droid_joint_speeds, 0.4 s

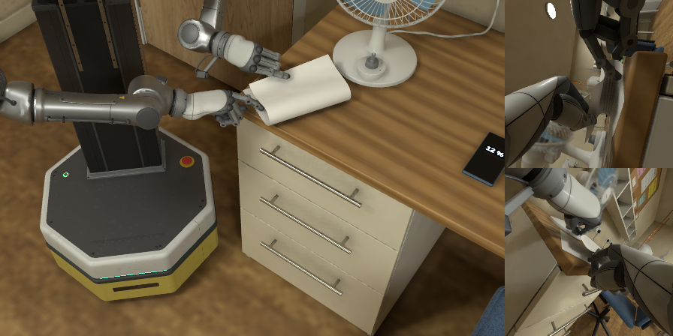R joints 33 -3 -87 75 -165 11 -162, 219 338 725, 2 50 -86, 5 86 50, 0, tips 27 85 102, 31 118 131, 5 44 70, -11 41 64. L joints -48 30 -29 100 -94 -83 92, 141 459 797, 13 89 -44, -81 -17 -56, 0, tips 17 -44 135, 17 -58 136, 7 -48 68, -11 -47 60. Torso joints 798. Camera 1208 252 1764, -63 8 -77, 13 99 -1

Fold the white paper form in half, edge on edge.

[0.00, 0.00, 0.00, 0.00, 0.00, 0.00, 0.00, 1.00, 0.000, 0.000, 0.000, 0.000, 0.004, -0.001, 0.000, 0.000, 0.000, 0.000, 0.000, 0.000, 0.00, 0.01, 0.00, -0.01, 0.00, 0.01, 0.02, 1.00, 0.000, 0.000, 0.000, 0.000, 0.000, 0.000, 0.000, 0.000, 0.000, 0.000, 0.000, 0.000, 0.000]
